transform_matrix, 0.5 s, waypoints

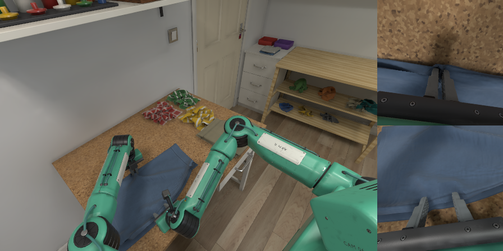R 525 148 798, 71 10 -70, 13 -99 -1, 45. L 769 151 797, -1 0 -100, 2 -100 0, 7. Base. Camera 170 239 1555, 61 -44 -66, -61 -79 -4
right matrix: 0.694 0.129 0.708 0.525 0.080 -0.991 0.102 0.148 0.716 -0.014 -0.698 0.798; gripper: 0.045
left matrix: 1.000 0.021 -0.010 0.769 0.021 -1.000 -0.001 0.151 -0.010 0.001 -1.000 0.797; gripper: 0.007
base: 0.000 0.000 0.000

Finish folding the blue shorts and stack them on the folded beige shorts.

right matrix: 0.798 0.128 0.589 0.520 0.100 -0.992 0.080 0.147 0.595 -0.005 -0.804 0.816
left matrix: 1.000 0.021 -0.011 0.769 0.021 -1.000 0.001 0.151 -0.011 -0.001 -1.000 0.796; gripper: 0.008
